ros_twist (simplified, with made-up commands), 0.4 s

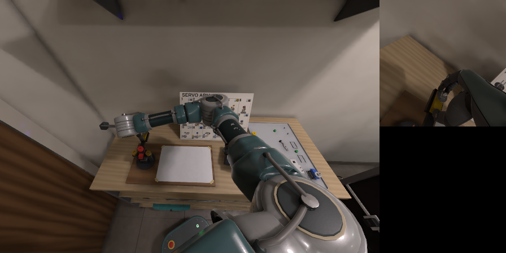R 589 -21 154, 2 1 -100, 86 -51 1, 37, tips 15 22 124, 24 74 125, 6 74 125, -10 43 56, -22 42 51. Base. Head -29 50. Camera 124 -40 694, 56 -31 -77, -49 -87 0

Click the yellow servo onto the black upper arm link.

twist: {linear: {x: -0.001, y: 0.000, z: 0.001}, angular: {x: 0.00, y: 0.00, z: 0.00}}
gripper: {position: 0.043}
thumb: {thumb_x: 0.000, thumb_y: -0.006, thumb_z: 0.001}
index: {index_x: 0.001, index_y: 0.011, index_z: 0.001}
middle: {middle_x: 0.000, middle_y: 0.015, middle_z: 0.001}
ring: {ring_x: 0.000, ring_y: 0.000, ring_z: 0.000}
little: {little_x: 0.000, little_y: 0.000, little_z: 0.000}
cmd_vel: {linear: {x: 0.000, y: 0.000}, angular: {z: 0.000}}
head: {pan: 0.00, tilt: 0.00}
